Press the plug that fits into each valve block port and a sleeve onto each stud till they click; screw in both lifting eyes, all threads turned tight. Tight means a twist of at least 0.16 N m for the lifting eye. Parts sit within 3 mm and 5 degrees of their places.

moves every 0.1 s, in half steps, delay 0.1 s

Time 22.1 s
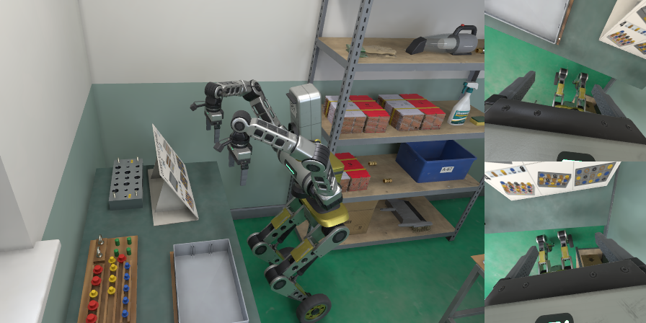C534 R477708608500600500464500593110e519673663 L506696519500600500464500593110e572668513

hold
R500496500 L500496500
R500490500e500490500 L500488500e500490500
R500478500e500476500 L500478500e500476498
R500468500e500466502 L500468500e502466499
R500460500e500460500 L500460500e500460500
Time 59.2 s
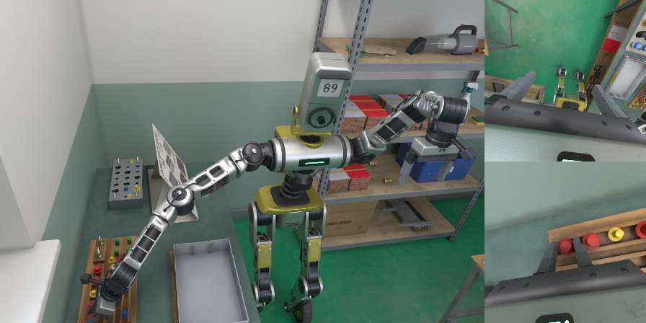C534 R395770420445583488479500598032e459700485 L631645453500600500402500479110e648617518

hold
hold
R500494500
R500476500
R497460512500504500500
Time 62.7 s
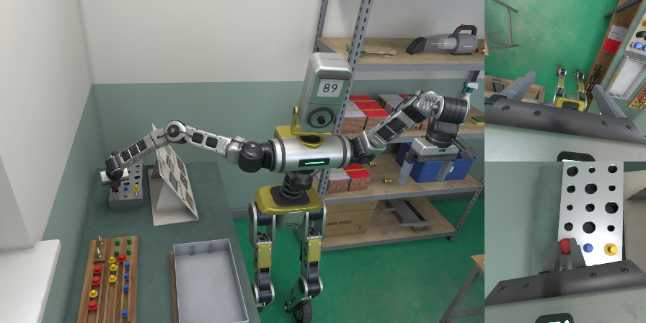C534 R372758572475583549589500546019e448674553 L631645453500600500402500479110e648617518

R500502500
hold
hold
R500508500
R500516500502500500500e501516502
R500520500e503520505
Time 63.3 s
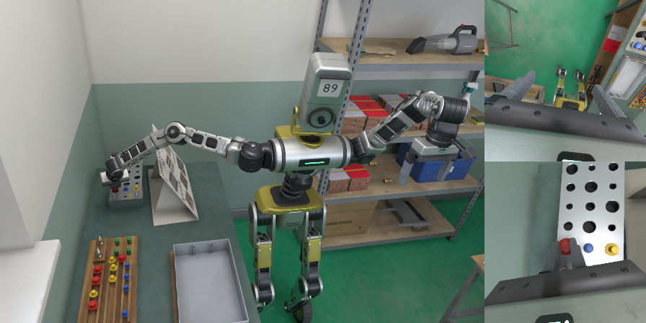C534 R372759572475583549589500545019e448676553 L631645453500600500402500479110e648617518

R500520500e502522507
R500520502e501524502
R499518504e501526504
R499520504e501522502
Re503518505
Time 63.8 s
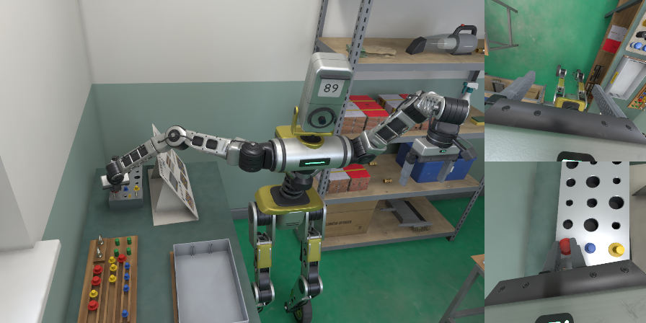C534 R372762572474582550589500546019e448682554 L632645453500600500402500479110e648617518

R500510502
R502498500e506502516
R502496500e507502514
R502496500e503504505
hold
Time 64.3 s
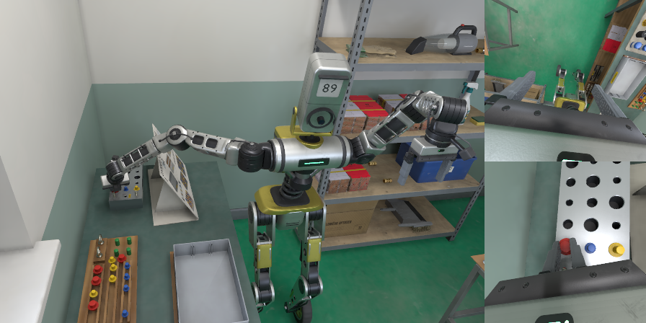C534 R372762572474583550589500546019e449682557 L631645453500600500402500479110e648618518

hold
R500500500500500500500
hold
hold
hold
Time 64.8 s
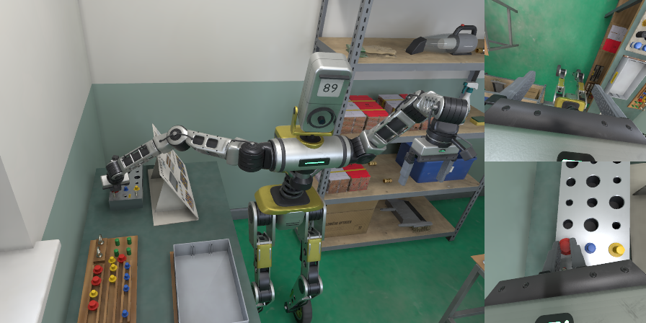C534 R372762572474583550589500546019e449683557 L631645453500600500402500479110e648617518

R500500500500500500513
hold
hold
hold
R500498498
R500486498
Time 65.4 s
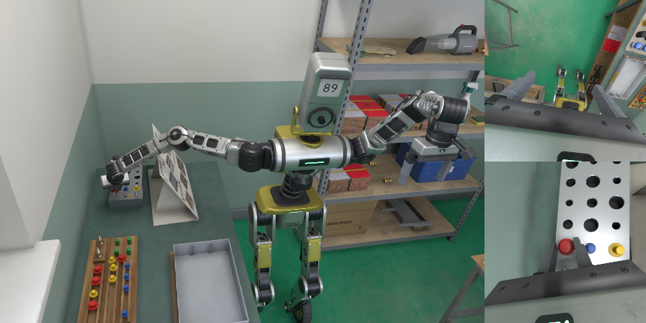C534 R372762572474583550589500546032e449683557 L631645453500600500402500479110e648617518

R502472499
R503466478500486500500
R503470447498468500500
R506478417499456498500
R508486399499450498500
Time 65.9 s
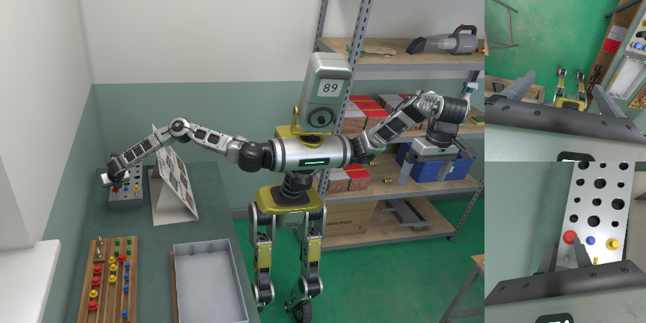C534 R373755564467583545581500559032e450675560 L631645453500600500402500479110e648617518

R508494391497448497500
R510498389497448497500
R511500387499448498500
R511502387499448498500
R513504388499448498500
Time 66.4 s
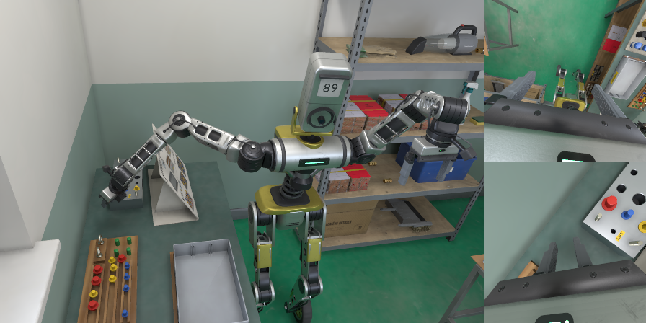C534 R376754534452585523543500590032e451669559 L631645453500600500402500479110e648617518

R513504388499448496500
R512506390499448496500
R515506388499448498500
R515506388499448498500
R515508388501448496500e486518464
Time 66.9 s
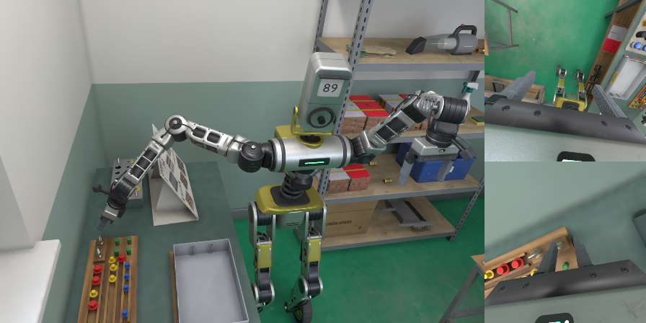C534 R380755503450586497494500600032e448669552 L631645453500600500402500479110e648617518

R517508389501450496500e485524459
R517508389500450498500
R517510389500448498500
R518512391500446498500
R518512391500446498500
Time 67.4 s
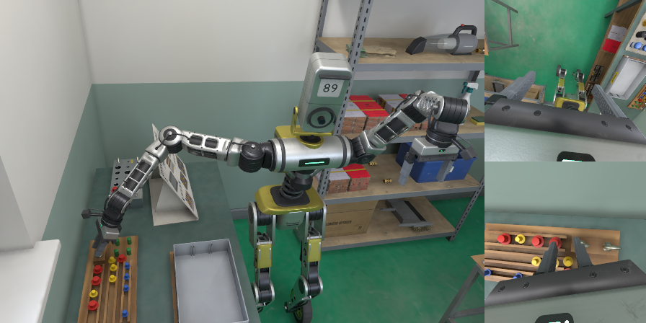C534 R384758473459588475448500585032e444675539 L631645453500600500402500479110e648617518

R518512393502448499500
R520514394503448497500
R522516394503448497500
R519516404502452499500
R514514417502458500500
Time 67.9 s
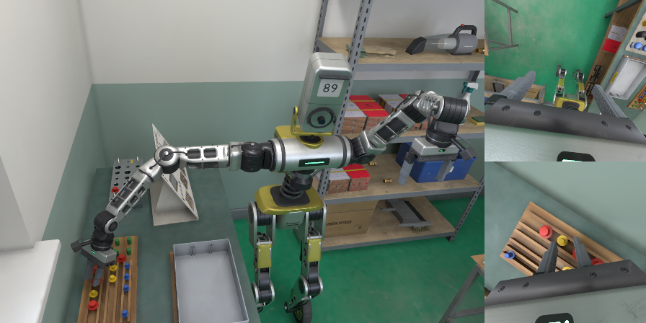C534 R390762443478590461414501551032e443682518 L631645453500600500402500479110e648617518

R509514436501468502500
R508516457500480502500
R505516479500490500500
R501512494
hold
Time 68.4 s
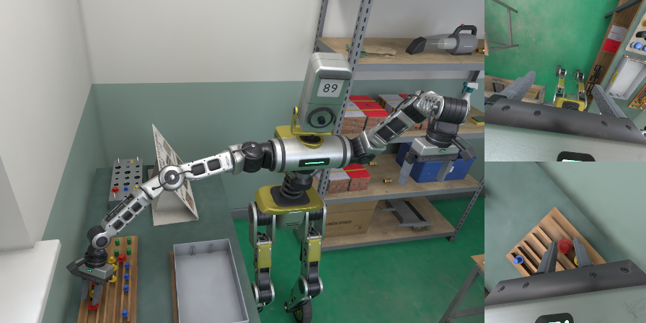C534 R392766431486590459405500531032e449687497 L631645453500600500402500479110e648617518

hold
hold
hold
R504510499
R509518498498500500500
R507520498
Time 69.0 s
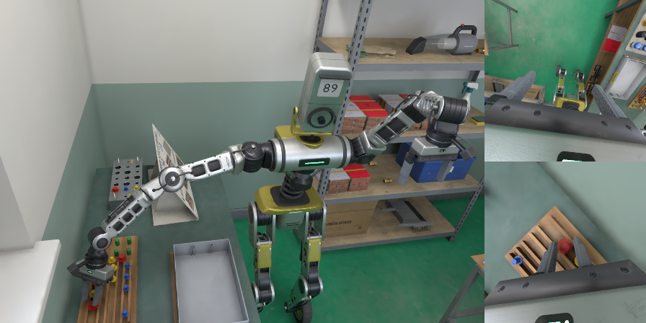C534 R392767431486590459405500531032e450688497 L631645453500600500402500479110e648617518

R502518499
R500512500
hold
hold
R500500500
R500502500500500500468
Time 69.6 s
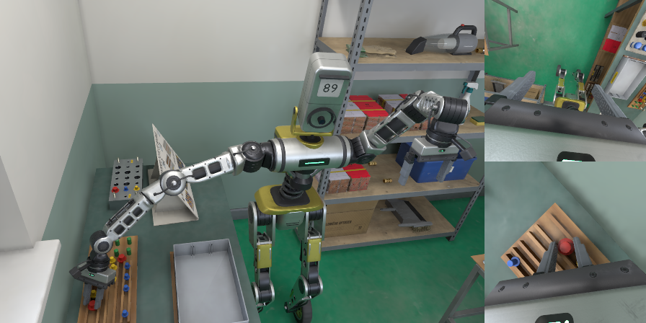C534 R393771431486590458405500531032e451690495 L631645453500600500402500479110e648617518

hold
hold
hold
R500496500
R500480500
R499464506502504500500
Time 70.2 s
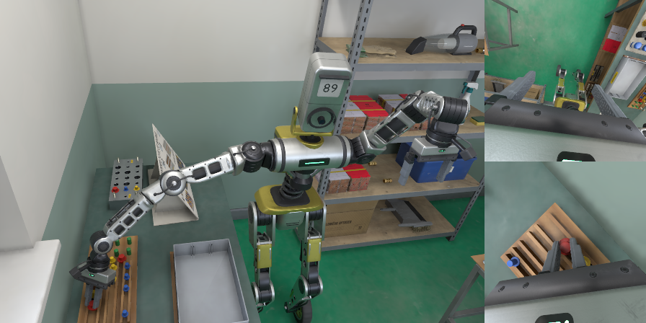C534 R393771431486590458405500531019e451690495 L631645453500600500402500479110e648617518

R495460528502516500500
R496464550500530498500
R495472573499542498500e473476604 Le500500500
R490476590500550500500
R488476602501556502500
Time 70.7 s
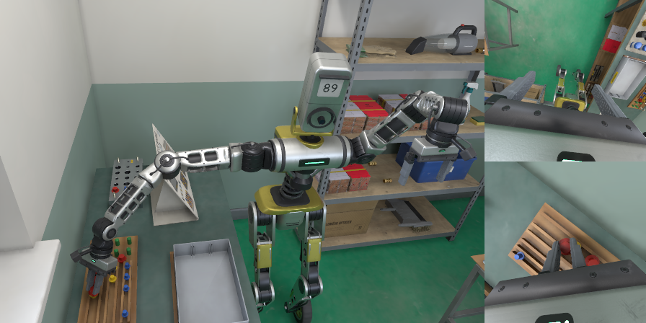C534 R392762440479590462413501550019e444683513 L631645453500600500402500479110e648617518

R489480602500558500500
R491486603500558500500
R491488605500558500500
R493490605500558500500e509472556
R492492607500558498500e511476550
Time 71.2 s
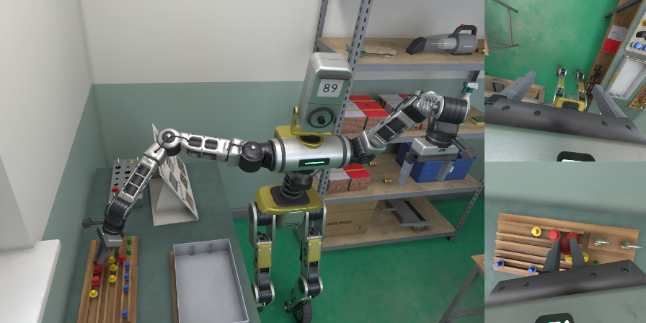C534 R389756469461590478451500587019e444673535 L631645453500600500402500479110e648617518

R492492607500558498500e512476544
R494492608500558500500e512480542
R496492608500558500500
R494492608500558498500
R496494608500558498500
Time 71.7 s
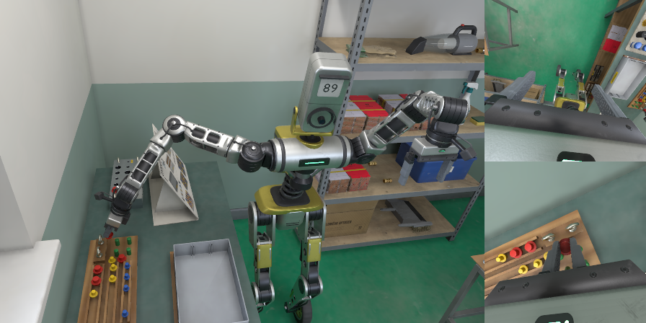C534 R388754498456590501504500600019e447667548 L631645453500600500402500479110e648617518

R497496606500556500500
R497494604500556500500
R499494607500558500500
R499494607500558500500e512500528
R499494605500556500500
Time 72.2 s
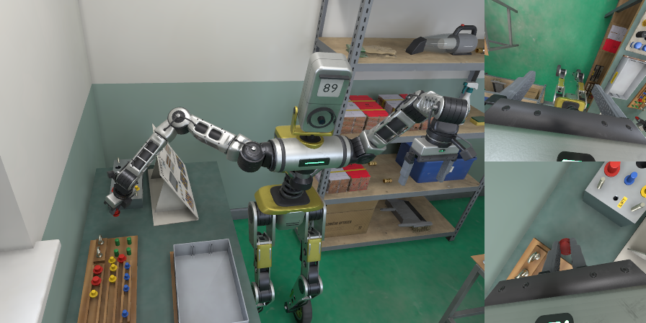C534 R387752528463590524555501583019e451663555 L631645453500600500402500479110e648617518

R500496603500552498500
R499496598502546499500
R498496584502536500500
R498498565500524500500
R499498547500512500500
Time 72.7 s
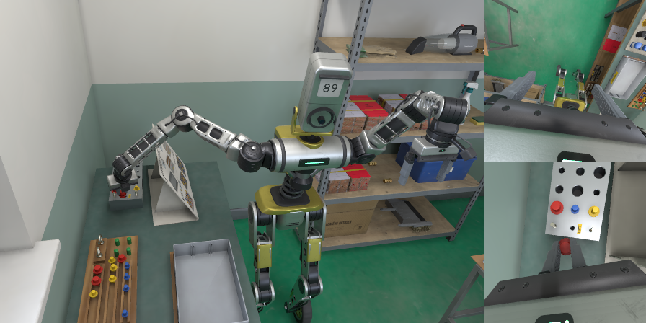C534 R386751553477590537585500552019e453664562 L631645453500600500402500479110e648617518

R500498533
R500498516
hold
hold
hold
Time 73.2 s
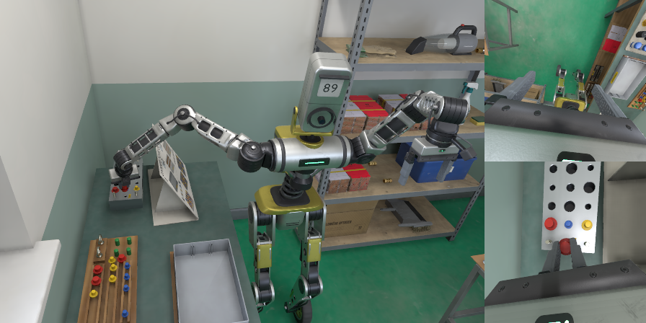C534 R386751562480590539589500545019e455664564 L631645453500600500402500479110e648617518

R500500500 B495500500
B482500500
B466500500
B455500501
B454500501
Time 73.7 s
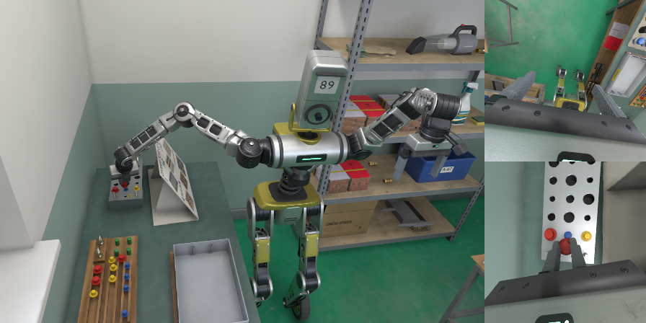C534 R384751572480590539589500546019e453664571 L629645462500600500402500479110e646617525

B462500501
B476500500
hold
hold
hold
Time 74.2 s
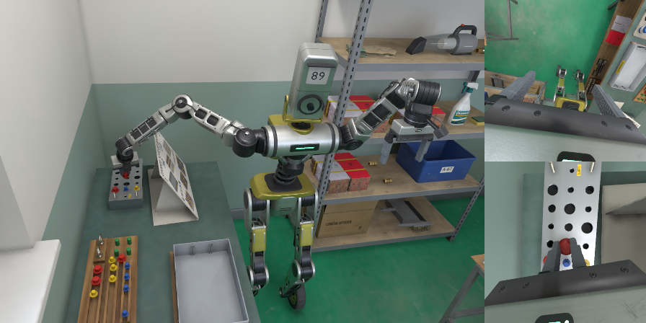C534 R381751586480590539589500546019e449664588 L626645477500600500402500479110e643617542

hold
hold
hold
hold
hold
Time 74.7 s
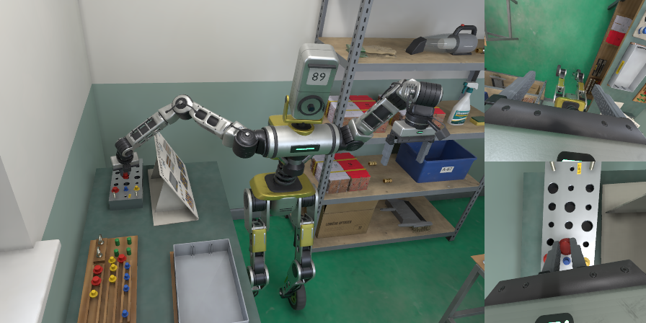C534 R381751585480590539589500546019e450664587 L627645476500600500402500479110e643617541

hold
R500510502
R500520502
R500524502
R498522501
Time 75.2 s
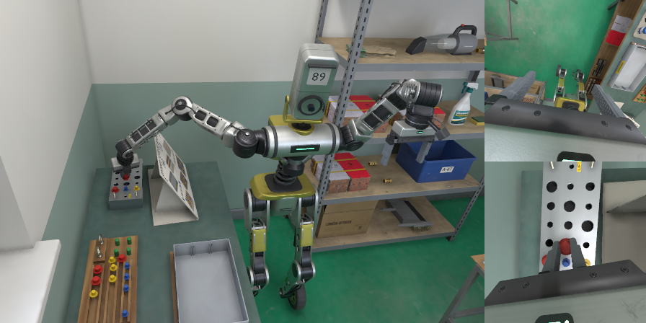C534 R381754586480590539589500546019e449666587 L626645476500600500402500479110e643617541

R500522502
R500520502
R500512502
R500506500
hold
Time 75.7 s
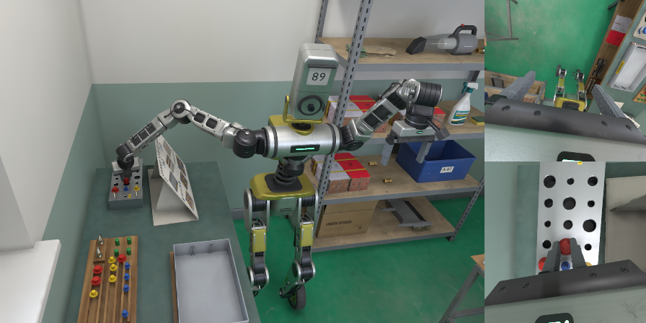C534 R381758586480590539589500546019e448669586 L626645476500600500402500479110e643617541

hold
hold
R500508500
R500516500
R498520500
R498520500
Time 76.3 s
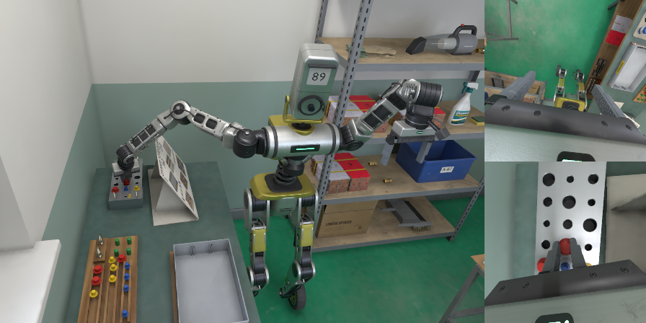C534 R381760586480590539589500546019e448670586 L627645476500600500402500479110e643617541

R500520502
R499518504
R499518504
hold
R500506502
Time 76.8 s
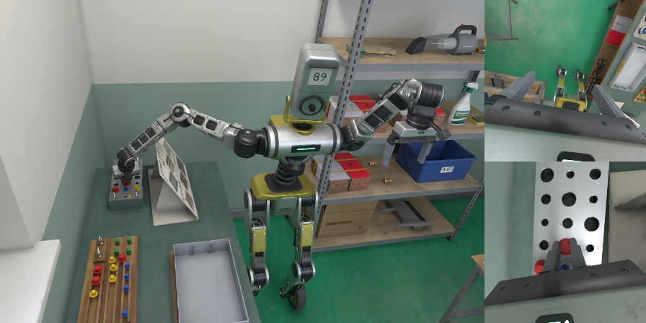C534 R381763586480590539589500546019e447673585 L627645476500600500402500479110e643617541

R500496500
R500494500
hold
hold
hold
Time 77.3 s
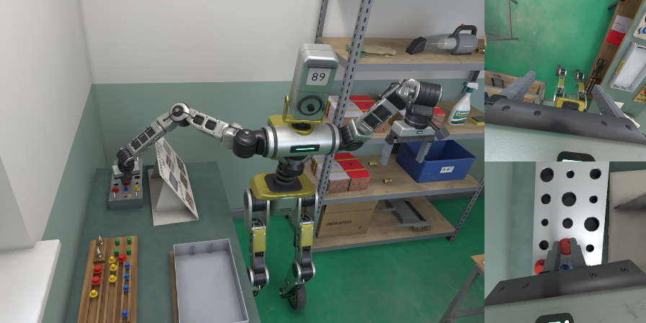C534 R381763586480590539589500546019e447672586 L626645476500600500402500479110e643617541

hold
Re492482482
Re488468466
Re487466460
Re487472460
Re490474458
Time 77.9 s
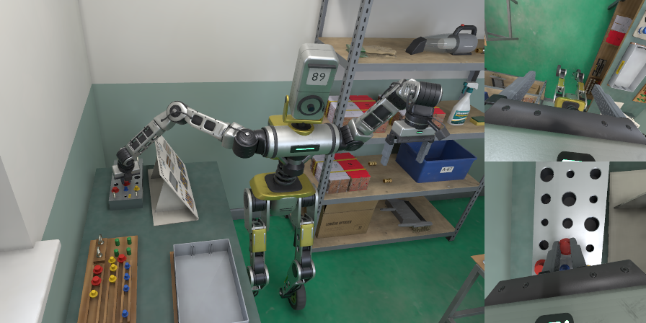C534 R381763586480590539589500546019e445667580 L626645476500600500402500479110e643617541

Re490476456
hold
hold
hold
R500498500
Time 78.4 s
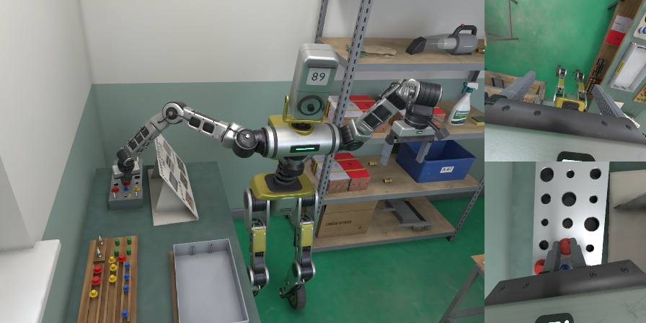C534 R381763586480590539589500546019e443663572 L626645476500600500402500479110e643617541

hold
hold
hold
R500500500
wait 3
R500500500500500500513
hold
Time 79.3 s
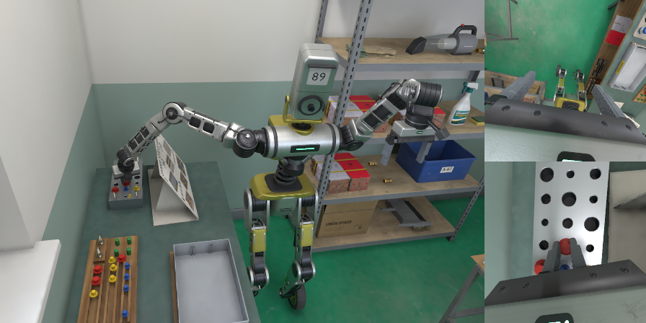C534 R381763586480590539589500546019e443663572 L627645476500600500402500479110e643617541

hold
hold
R500498500
R500484500
R501468496
R502458476500492500500
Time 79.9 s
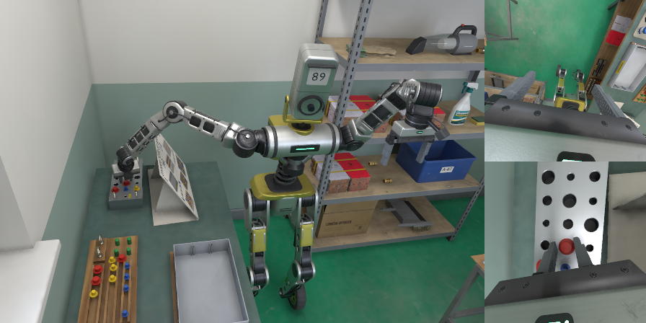C534 R381760586480590539589500546032e444662573 L626645476500600500402500479110e643617541

R502456451500480500500
R502466422500472500500
R502478400500470500500
R502490389500470500500
R503496387500468500500
